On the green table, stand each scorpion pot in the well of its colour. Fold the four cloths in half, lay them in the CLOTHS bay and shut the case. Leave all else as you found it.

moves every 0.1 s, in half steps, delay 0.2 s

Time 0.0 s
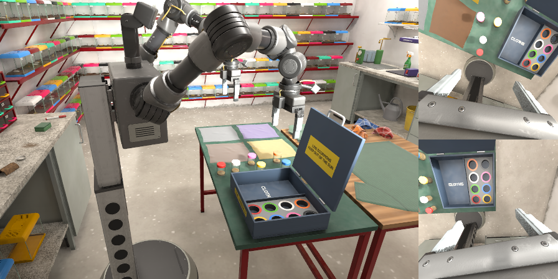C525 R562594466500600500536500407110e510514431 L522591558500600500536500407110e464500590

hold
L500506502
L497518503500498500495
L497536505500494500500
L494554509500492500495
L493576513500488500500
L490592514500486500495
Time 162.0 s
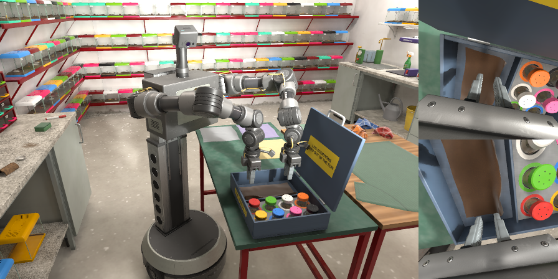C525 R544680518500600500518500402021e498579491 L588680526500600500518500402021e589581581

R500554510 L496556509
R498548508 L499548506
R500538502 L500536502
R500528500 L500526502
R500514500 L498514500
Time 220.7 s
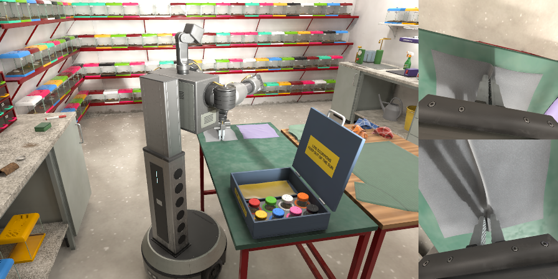C525 R518700681500600501599500517012e564600657 L510700727501600500599499517002e463593742

R500502502500500500494
R500502500500500500494
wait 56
R500498500 L500500502
R500494500 L500496502
R500490500498500500495 L500490500
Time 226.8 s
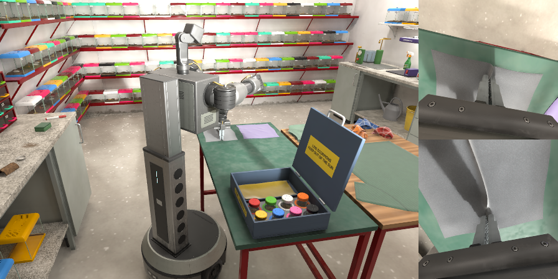C525 R518700681500600501599500517003e564600657 L510700727501600500599499517002e463593742

R500488500 L499486498
R500486502 L499484498
R500484502 L500484498
R501486502 L500486498
R500488500 L500488500
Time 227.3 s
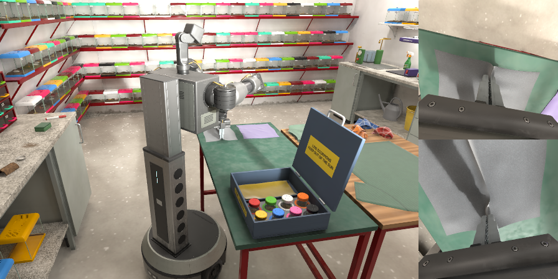C525 R518697681500600500599500517002e564598657 L510697727500600501599499517002e463591742

R500492500 L500492500
hold
hold
hold
hold
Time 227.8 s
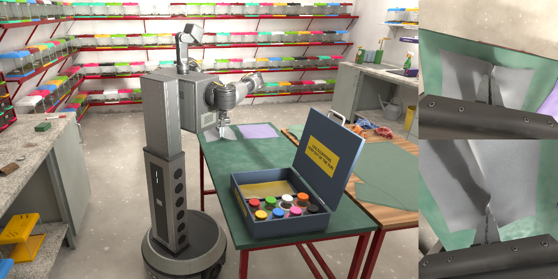C525 R518695682500600500599500517002e564596657 L510695727500600500599500517002e462589742

R500494500 L500494500
R500486500 L500484500
R500474498 L500472500
R500464498 L500466500
R500454500 L500456498
R498448500 L500448500
R500444500e506454493 L500442500500500502500
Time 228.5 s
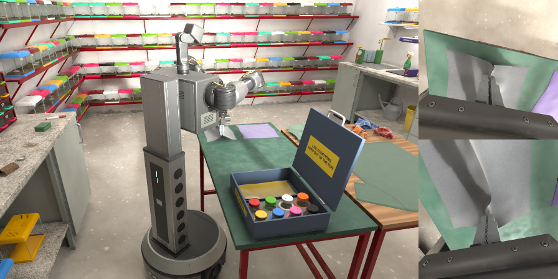C525 R518689682500600500599500517002e565591656 L510690727500600500599499517002e461584742

R498442500500500502500e502450492 L500440500
R500440500 L500440500
R500440498 L498440500
R500440498 L500440498
R500440500 L500440500
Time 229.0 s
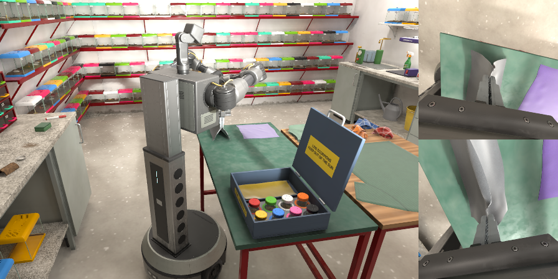C525 R518675682500600500599500517002e566579654 L510675727500600500599500517002e458574742

R500442500 L500442500
R500442500 L500442500
R500442500e494442484 L500442500
R500444500e488430481 L500442500
R500450500e488440483 L500450500
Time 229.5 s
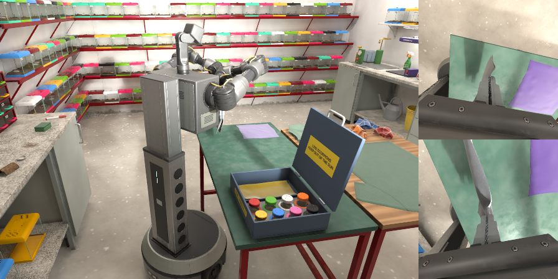C525 R518660682500600500599500517002e566568651 L510660727500600500599500517002e455564740

R500458498 L500458500498500500500
R500470500 L500470500
R500480500 L500478500
R500488500
R500494500
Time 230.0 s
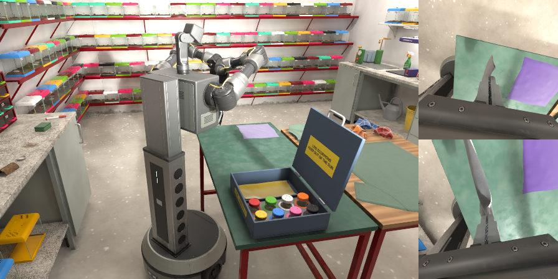C525 R518650682500600500599500517002e564558647 L510650727500600499599500517002e453558738

L500500500
hold
hold
hold
hold
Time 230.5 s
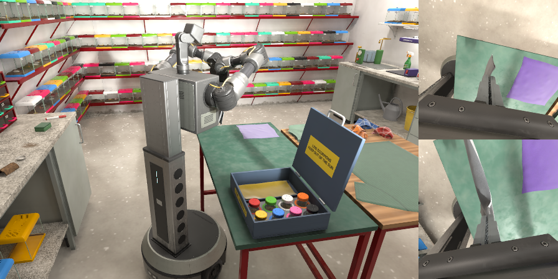C525 R518649682500600500599500517002e564558647 L510649728500600499599500517002e453558738

hold
hold
B500500497
B500500491
B500500483
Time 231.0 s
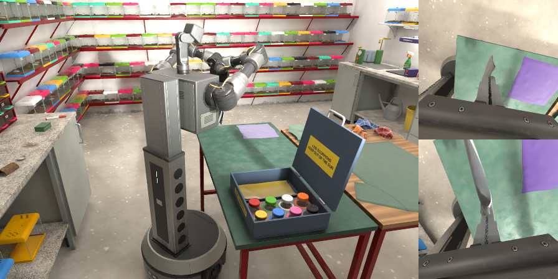C525 R518649682500600500599500517002e565558647 L510649727500600499599500517002e453558738

B500500476
L503498497 B500500470
B500500464
R500500498 L502500499 B500500458
R500500498 B500500452
